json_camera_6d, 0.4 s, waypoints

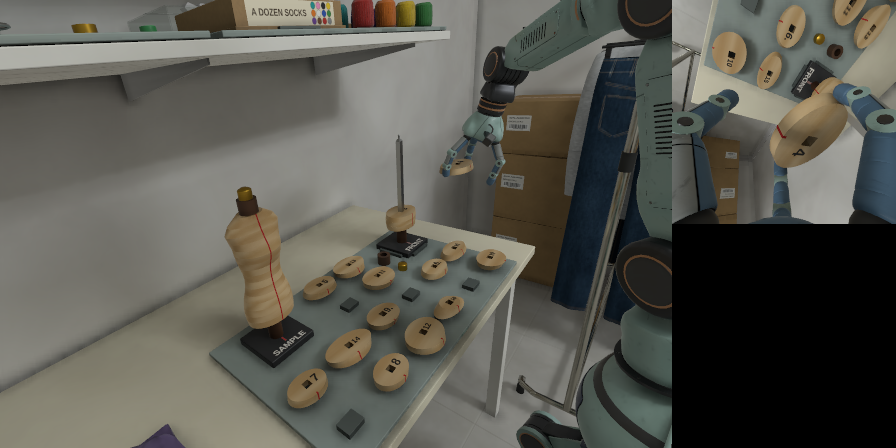R 341 -140 907, -12 81 58, -73 -46 50, 113, tips 0 -61 148, 60 29 147, -59 29 146. Base. Camera 569, -10 -90 -41
{"arm": {"position": [0.341, -0.140, 0.907], "rotation": [-0.669, 0.364, -0.648, -0.734, -0.462, 0.498], "gripper": 0.113, "thumb": [0.000, -0.061, 0.148], "index": [0.060, 0.029, 0.147], "middle": [-0.059, 0.029, 0.146]}, "base": [0.000, 0.000, 0.000]}

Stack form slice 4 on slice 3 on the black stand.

{"arm": {"position": [0.267, -0.230, 0.918], "rotation": [-0.669, 0.364, -0.647, -0.731, -0.480, 0.486], "gripper": 0.099, "thumb": [0.000, -0.062, 0.148], "index": [0.045, 0.026, 0.148], "middle": [-0.044, 0.025, 0.147]}, "base": [0.000, 0.000, 0.000]}
